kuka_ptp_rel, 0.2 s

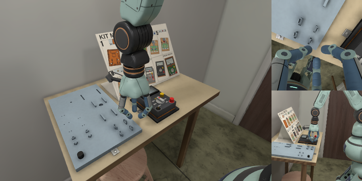R joints -12 24 128 -5 22 102, 356 81 65, 0 0 -100, 7 -100 0, 23, tips 0 -20 146, 17 9 146, -17 10 146. Torso joints 290. Camera 33 255 399, 73 -40 -55, -49 -87 -1

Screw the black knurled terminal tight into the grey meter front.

PTP_REL {A1 -5.46, A2 1.14, A3 -1.14, A4 -1.58, A5 0.29, A6 -9.82}
